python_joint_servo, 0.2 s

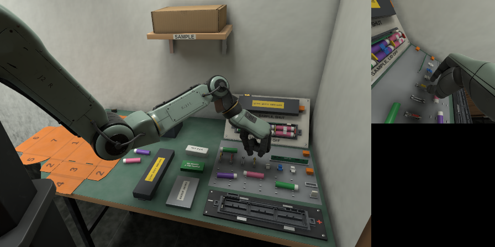R joints 60 20 81 -35 -80 59, 283 -577 62, -4 -6 -100, -49 -87 7, 4, tips 19 40 149, 21 73 150, 8 53 89, -13 48 80. Torso joints 711. Base. Camera -344 -315 578, 86 -4 -51, -9 -99 -6
arm.servo_j([1.051, 0.345, 1.416, -0.616, -1.391, 1.032])
arm.gripper.move(0.004)
arm.move_thumb(0.019, 0.040, 0.149)
arm.move_index(0.021, 0.073, 0.150)
arm.move_middle(0.008, 0.053, 0.089)
arm.move_ring(-0.013, 0.048, 0.080)
torso.move(0.711)
base.move(0.000, 0.000, 0.000)

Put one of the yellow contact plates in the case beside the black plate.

arm.servo_j([1.051, 0.349, 1.376, -0.618, -1.355, 1.057])
arm.move_ring(-0.013, 0.048, 0.079)
